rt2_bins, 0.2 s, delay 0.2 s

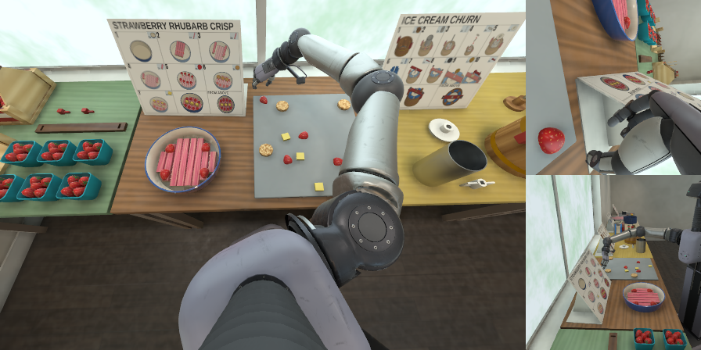R 625 -275 95, 42 -3 -90, 9 100 1, 23, tips 13 15 104, 13 63 105, 6 37 62, -8 34 55. Base. Head -26 67. Camera 104 -28 579, 35 -17 -92, -44 -90 0

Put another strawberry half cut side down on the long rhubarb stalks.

0 128 128 125 128 127 128 182 128 128 128 128 128 128 128 128 128 128 128 128 128 128 128 128 128
